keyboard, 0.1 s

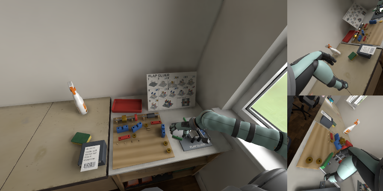R 213 559 312, 0 100 2, -93 -1 36, 48, tips 12 8 104, 18 69 105, 4 69 105. L -468 279 61, 0 100 0, -14 0 -99, 64, tips 13 -1 104, 17 -78 106, 3 -77 105. Base. Head -22 36. Camera 1399, 3 66 75, 100 -4 0

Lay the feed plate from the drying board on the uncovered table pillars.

R> d14 r6 w2 e6 x15
